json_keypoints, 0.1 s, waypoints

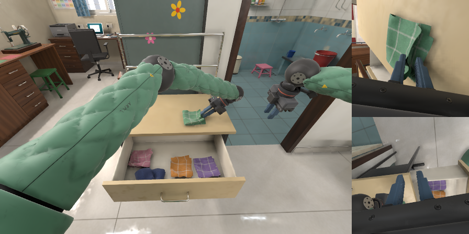R 648 -420 972, 20 1 -98, -98 -3 -20, 25. L 823 -172 830, -4 75 -66, 4 -66 -75, 19. Base. Head 0 39. Camera 148 -8 1366, 77 1 -64, 0 -100 -1
{"right": {"points": [623.6, -421.0, 1089.6, 669.9, -419.6, 976.6, 625.9, -420.8, 967.5]}, "left": {"points": [827.9, -262.0, 909.2, 823.3, -184.7, 815.4, 821.9, -159.0, 844.9]}, "base": [0.0, 0.0, 0.000], "head": [0.002, 0.680]}

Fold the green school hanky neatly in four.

{"right": {"points": [621.5, -421.8, 1089.1, 667.5, -420.4, 976.0, 623.4, -421.6, 967.0]}, "left": {"points": [828.2, -267.1, 910.5, 824.5, -191.5, 815.4, 823.0, -165.2, 844.4]}, "base": [-0.1, 0.1, 0.000]}
